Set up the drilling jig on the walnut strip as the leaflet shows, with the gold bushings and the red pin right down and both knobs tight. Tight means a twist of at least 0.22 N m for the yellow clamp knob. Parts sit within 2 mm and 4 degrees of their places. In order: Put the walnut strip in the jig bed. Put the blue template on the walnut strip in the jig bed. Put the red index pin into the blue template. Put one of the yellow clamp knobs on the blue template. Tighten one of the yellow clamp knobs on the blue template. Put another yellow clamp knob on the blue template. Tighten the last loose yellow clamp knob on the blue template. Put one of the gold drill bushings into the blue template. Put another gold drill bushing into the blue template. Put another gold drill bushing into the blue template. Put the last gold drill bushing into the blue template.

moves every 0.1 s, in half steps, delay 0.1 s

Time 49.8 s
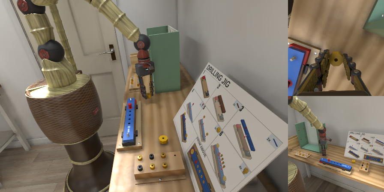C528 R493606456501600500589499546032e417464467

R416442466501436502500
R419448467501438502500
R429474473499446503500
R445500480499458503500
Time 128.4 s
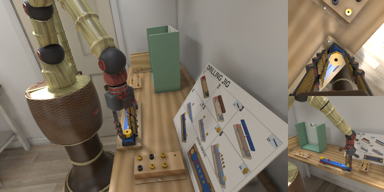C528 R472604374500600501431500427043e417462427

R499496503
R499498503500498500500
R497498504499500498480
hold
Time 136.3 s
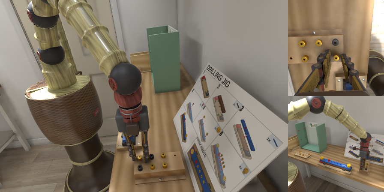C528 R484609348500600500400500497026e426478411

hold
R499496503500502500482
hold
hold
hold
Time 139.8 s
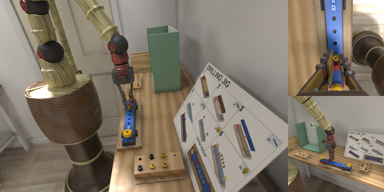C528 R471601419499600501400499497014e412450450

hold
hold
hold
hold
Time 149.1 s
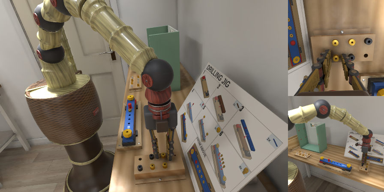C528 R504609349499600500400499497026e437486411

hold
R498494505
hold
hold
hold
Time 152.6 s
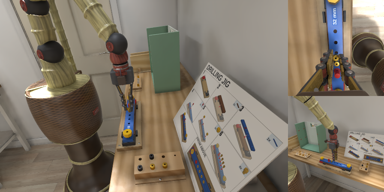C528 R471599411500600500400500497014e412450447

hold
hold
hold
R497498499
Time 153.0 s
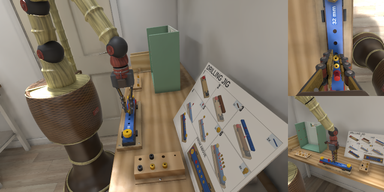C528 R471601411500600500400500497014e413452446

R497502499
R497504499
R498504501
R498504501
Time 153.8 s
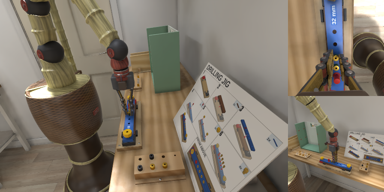C528 R471604411500600500400500497014e415453445

R498502501
R498506501
R498508501
R498504501
hold
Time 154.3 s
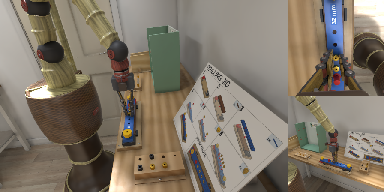C528 R471605411500600500400500497014e415454445

R498500501
hold
hold
R498500501500500500512
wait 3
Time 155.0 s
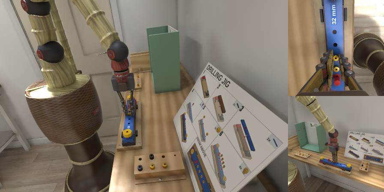C528 R471605411500600500400500497014e416454445

hold
hold
hold
hold
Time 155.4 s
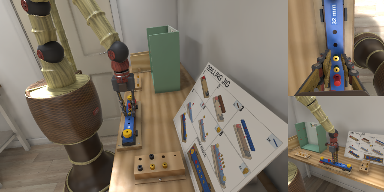C528 R471605411500600500400500497026e416454445

hold
hold
hold
R498498501
R497498499
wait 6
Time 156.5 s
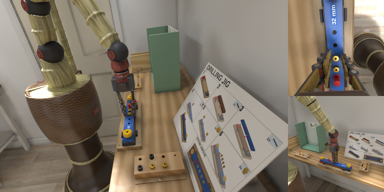C528 R471606410500600500400500497026e416454445

hold
R498480501
R500462496
R507448474
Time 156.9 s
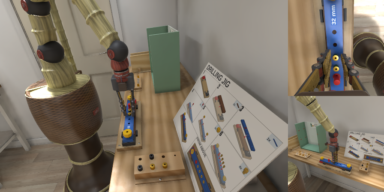C528 R471603410500600500400500497026e415453445

R514448448
R526466418
R532490397
R533504386
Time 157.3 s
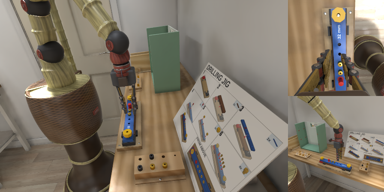C528 R475595398500600500400500497026e414452443

R533502383
R533500386
R533498387
R536500388
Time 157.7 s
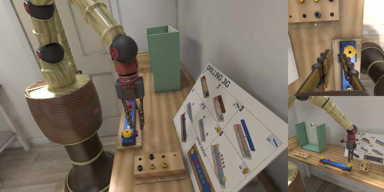C528 R484596370499600501400499497026e422463425

R536500388
R533502392
R531502400
R524510423
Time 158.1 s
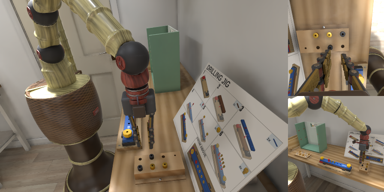C528 R491597349499600501400499497026e427472415

R517520449
R507532474
R504536489
R499536498
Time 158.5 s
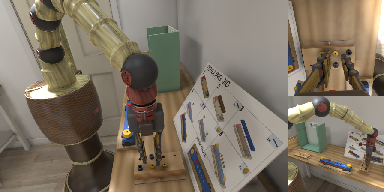C528 R494603339499600501400499497026e431483407

R499532503
R499516503
R499502503499500498500
hold
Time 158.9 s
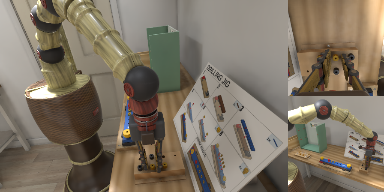C528 R494609338499600500400499497026e432487405

hold
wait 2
R500496504
hold
hold
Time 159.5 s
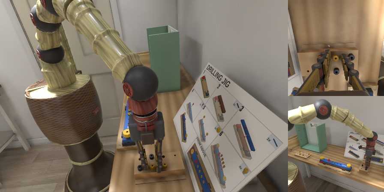C528 R494609339500600500400500497026e432486406

hold
R499496503500500500482
hold
hold
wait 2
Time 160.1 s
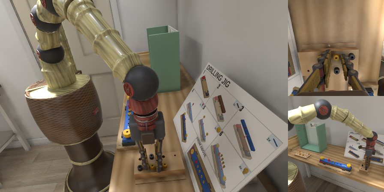C528 R494609339500600500400500497021e432486406

hold
hold
hold
hold
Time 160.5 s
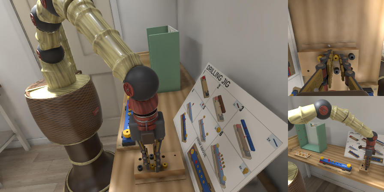C528 R494609339500600500400500497014e432486406

hold
R497478504
R498462505
R494446514
R488444530
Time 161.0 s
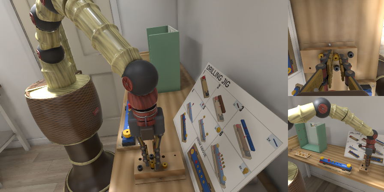C528 R494604339500600500400500497014e431484407

R477454558
R468470585
R463482605
R462482613
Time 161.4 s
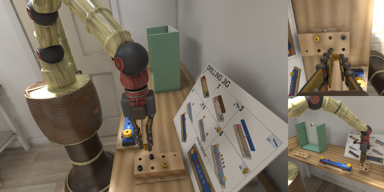C528 R489597352500600500400500497014e427473415

R460484613
R460486613
R459488612
R461488611
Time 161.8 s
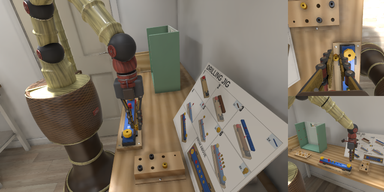C528 R481594376500600499400500497014e420460428

R463486610
R464490603501498502500
R471510581
R480530555
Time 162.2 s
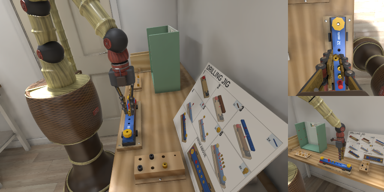C528 R473593398500600499400500496014e412451442

R491540527
R497536508
R498520501
hold
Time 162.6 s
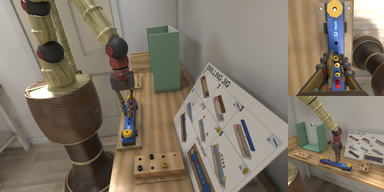C528 R472601403499600500400499496014e414453443

R496496502
hold
hold
hold
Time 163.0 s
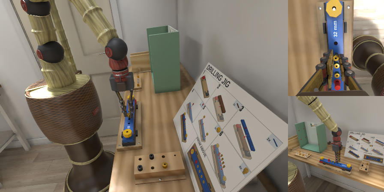C528 R471601403500600500400500496014e414453442

hold
R497498499
hold
hold
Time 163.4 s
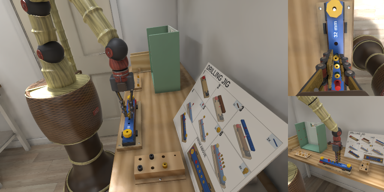C528 R472601402500600500400500496014e414453442

hold
R498498501
R496500500
R496504500
R496506502
R499506503
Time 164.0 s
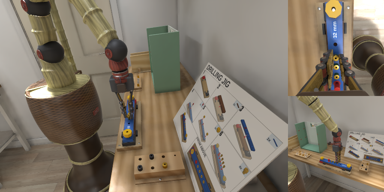C528 R471602402500600500400500496014e415454442

R499508503
hold
hold
R498500501
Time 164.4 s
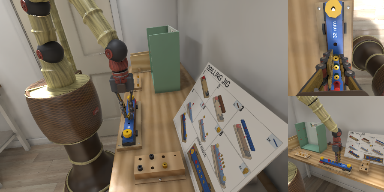C528 R471602402500600500400500496014e415454442

R498494501
R498490501
hold
R496492502
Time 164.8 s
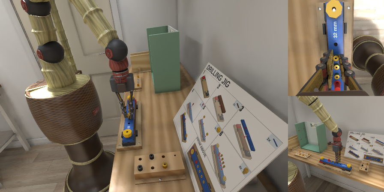C528 R471602402500600500400500496014e415454442

hold
hold
hold
R499496503491500500500
R497496504482500500500
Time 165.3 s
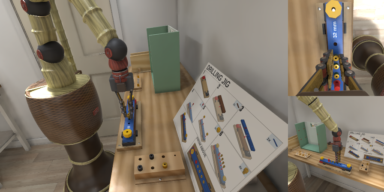C528 R471601402500600500400500496014e414453442

R498496505484500499500
hold
R500500500
R499506498
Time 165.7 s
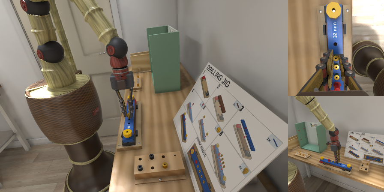C528 R471601403500600491400500496014e413452446

R497506499
R496504502
hold
hold
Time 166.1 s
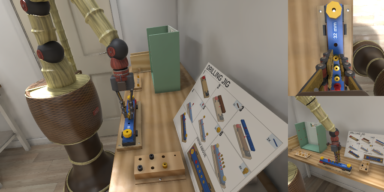C528 R471603403500600491400500497014e414453445

R498498501
R498494501
R498490501
hold
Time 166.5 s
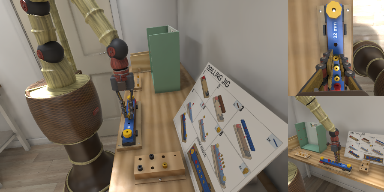C528 R471602403500600491400500496014e414453445

R496492502
hold
hold
hold
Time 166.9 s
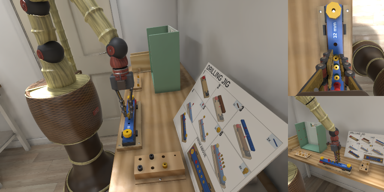C528 R471601403500600491400500497014e414452445

hold
R501498502
hold
R498498501
R498500501
R496504502
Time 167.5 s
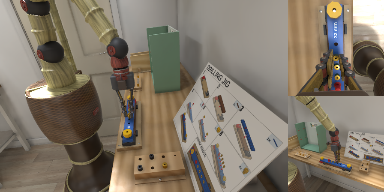C528 R472602403500600491400500496014e414453445

R498506501
R498504501
hold
hold
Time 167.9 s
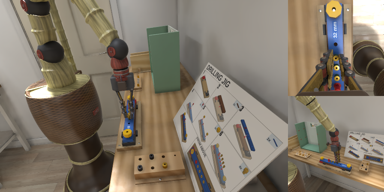C528 R471603403500600491400500497014e414453445

R498498501500500500500
R498494501
R498490501
R498490501
hold
